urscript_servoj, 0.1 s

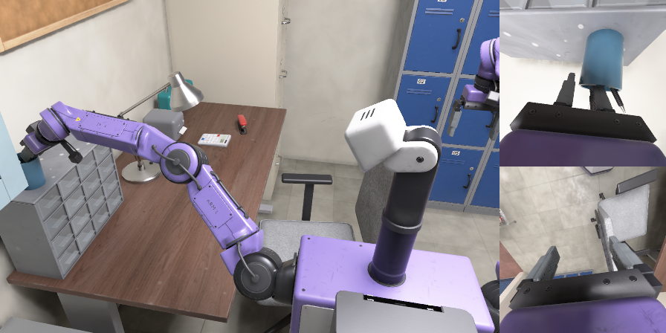R joints 152 20 39 56 93 139 145, 518 -245 1183, 0 0 -100, 0 100 0, 94. L joints 143 37 -88 46 61 -54 1, 287 925 1113, 19 74 -65, -97 26 0, 30. Torso joints 610. Camera -494 156 1670, 82 16 -55, 20 -98 0
servoj([2.6586, 0.3518, 0.6792, 0.9849, 1.6199, 2.4290, 2.5341]) # right
rq_move(0) # right
servoj([2.4971, 0.6400, -1.5438, 0.8099, 1.0593, -0.9385, 0.0110]) # left
rq_move(174) # left
set_torso([0.610])

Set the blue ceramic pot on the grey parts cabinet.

servoj([2.6593, 0.3523, 0.6792, 0.9858, 1.6199, 2.4287, 2.5348]) # right
servoj([2.5080, 0.6244, -1.5490, 0.8253, 1.0580, -0.9419, 0.0051]) # left
